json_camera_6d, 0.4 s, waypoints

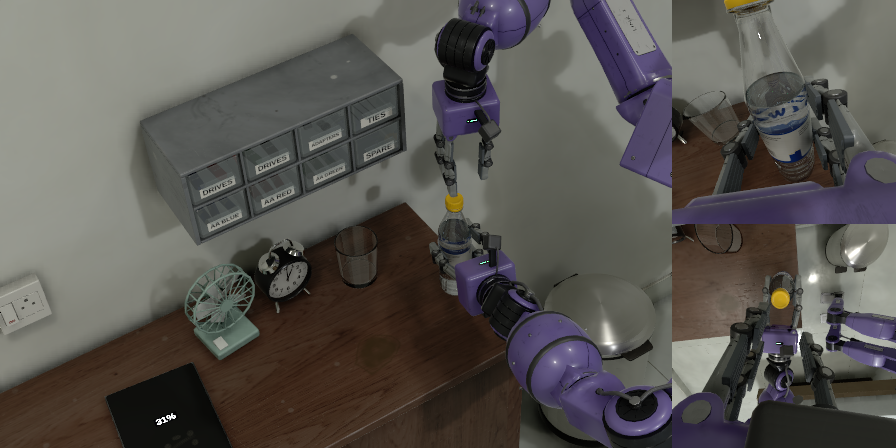R 212 -88 1829, 8 71 70, 98 -18 7, 46. L 210 40 1991, -31 -43 85, 94 -30 19, 55. Camera 1540, -8 -71 -70
{"right": {"position": [0.212, -0.088, 1.829], "rotation": [-0.179, -0.679, 0.712, 0.981, -0.182, 0.072], "gripper": 0.046}, "left": {"position": [0.210, 0.040, 1.991], "rotation": [-0.170, -0.851, -0.497, 0.935, -0.298, 0.191], "gripper": 0.055}}

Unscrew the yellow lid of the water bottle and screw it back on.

{"right": {"position": [0.216, -0.092, 1.811], "rotation": [-0.179, -0.678, 0.713, 0.980, -0.186, 0.069], "gripper": 0.046}, "left": {"position": [0.198, 0.033, 2.013], "rotation": [-0.170, -0.850, -0.499, 0.934, -0.300, 0.194], "gripper": 0.051}}
